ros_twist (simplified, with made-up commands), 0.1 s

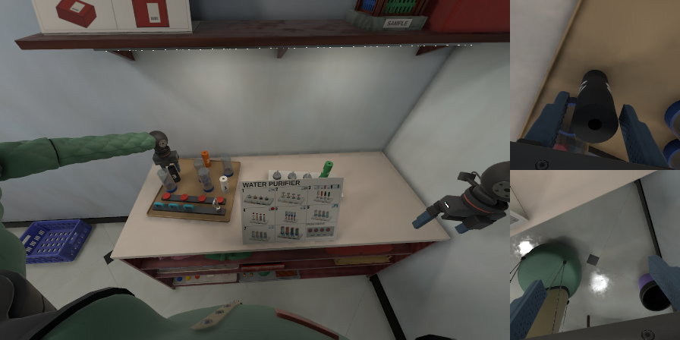R 438 -499 316, 0 0 -100, 0 -100 0, 110. L 747 538 90, 0 0 -100, 30 -95 0, 55. Base. Head 7 47. Camera 139 9 819, 67 8 -74, 12 -99 0

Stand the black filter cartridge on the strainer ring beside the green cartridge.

right_twist: {linear: {x: 0.003, y: -0.001, z: -0.001}, angular: {x: 0.00, y: 0.00, z: 0.00}}
right_gripper: {position: 0.110}
left_twist: {linear: {x: 0.000, y: 0.000, z: 0.000}, angular: {x: 0.00, y: 0.00, z: 0.00}}
left_gripper: {position: 0.025}
cmd_vel: {linear: {x: 0.000, y: 0.000}, angular: {z: 0.00}}
head: {pan: 0.00, tilt: 0.00}
